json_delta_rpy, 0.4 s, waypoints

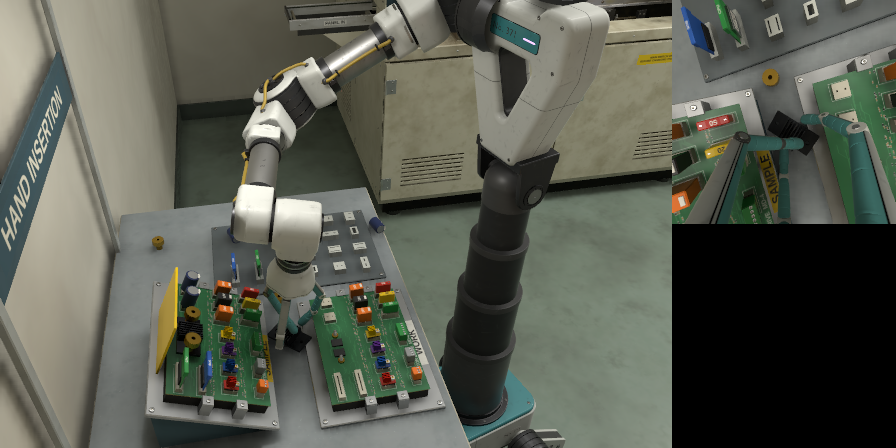R 490 -19 23, 5 -23 -97, -46 86 -23, 52, tips 0 26 182, 31 18 200, -30 18 200. Base. Camera 758 748 892, -35 -71 -61, -89 45 -1

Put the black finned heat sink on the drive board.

{"arm": {"grip": 0.16, "thumb": {"thumb_x": 0.0, "thumb_y": 0.2, "thumb_z": -0.1}, "index": {"index_x": -9.9, "index_y": -5.9, "index_z": 0.0}, "middle": {"middle_x": 9.6, "middle_y": -5.7, "middle_z": 0.1}}}
